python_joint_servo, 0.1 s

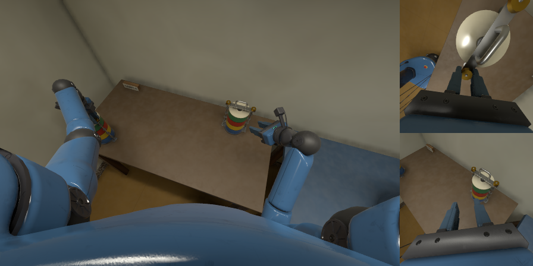R joints 17 -6 134 34 -92 137, 481 -208 1108, 64 39 -66, 59 -81 9, 36. L joints 39 46 48 0 -93 -125, 548 597 983, 0 0 -100, 100 7 0, 24. Torso joints 788. Base. Camera 97 5 1697, 50 4 -87, 7 -100 0
right.servo_j([0.302, -0.104, 2.347, 0.601, -1.598, 2.393])
right.gripper.move(0.036)
left.servo_j([0.685, 0.796, 0.832, 0.001, -1.629, -2.185])
left.gripper.move(0.024)
torso.move(0.788)
base.move(0.000, 0.000, 0.000)

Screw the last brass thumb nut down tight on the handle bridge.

left.servo_j([0.684, 0.798, 0.827, 0.001, -1.627, -2.613])
left.gripper.move(0.000)
